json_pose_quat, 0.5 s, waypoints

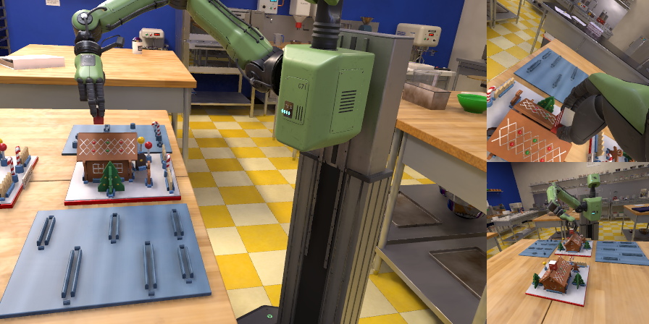R 492 -328 191, -3 6 -100, 40 92 4, 25, tips 15 26 125, 24 65 126, 6 66 125, -10 43 56. Base. Camera 850 675 471, -60 -71 -36, -78 62 8
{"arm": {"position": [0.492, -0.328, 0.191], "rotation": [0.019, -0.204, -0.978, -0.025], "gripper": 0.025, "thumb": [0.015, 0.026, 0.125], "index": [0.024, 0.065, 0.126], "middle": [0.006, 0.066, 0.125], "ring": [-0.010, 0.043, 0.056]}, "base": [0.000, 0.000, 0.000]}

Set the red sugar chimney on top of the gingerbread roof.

{"arm": {"position": [0.493, -0.326, 0.165], "rotation": [0.031, -0.215, -0.976, -0.011], "gripper": 0.010, "thumb": [0.018, 0.047, 0.118], "index": [0.023, 0.054, 0.123], "middle": [0.006, 0.058, 0.122], "ring": [-0.010, 0.042, 0.056]}}
